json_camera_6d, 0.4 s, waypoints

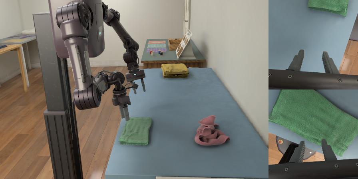R -47 141 1374, 19 95 27, 43 17 -89, 40. L 33 8 1601, 27 94 22, -96 26 7, 45. Base. Camera 1446, -4 -94 -33
{"right": {"position": [-0.047, 0.141, 1.374], "rotation": [0.881, -0.281, 0.380, 0.435, 0.165, -0.885], "gripper": 0.040}, "left": {"position": [0.033, 0.008, 1.601], "rotation": [-0.014, 0.230, -0.973, -0.964, 0.256, 0.074], "gripper": 0.045}, "base": [0.000, 0.000, 0.000]}

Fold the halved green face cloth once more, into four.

{"right": {"position": [-0.013, 0.121, 1.445], "rotation": [0.990, -0.116, 0.082, 0.113, 0.290, -0.950], "gripper": 0.040}, "left": {"position": [0.123, -0.022, 1.636], "rotation": [0.034, 0.169, -0.985, -0.975, 0.224, 0.005], "gripper": 0.047}, "base": [0.000, 0.000, 0.000]}
